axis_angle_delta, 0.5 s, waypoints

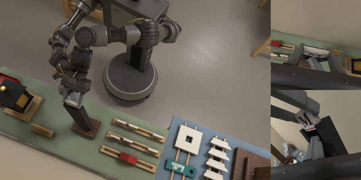R 706 108 358, 59 81 3, 77 -55 -31, 0. L 720 113 423, 67 14 -73, 20 -98 0, 57. Base. Camera 857 448 1227, -38 -16 -91, -54 84 7

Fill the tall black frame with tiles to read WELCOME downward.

right position: 0.0 0.0 0.0
left position: 0.0 0.0 -1.0; rotation: 0.63 -0.77 0.06 0.5; gripper: 4.7
base: 0.0 0.0 0.0
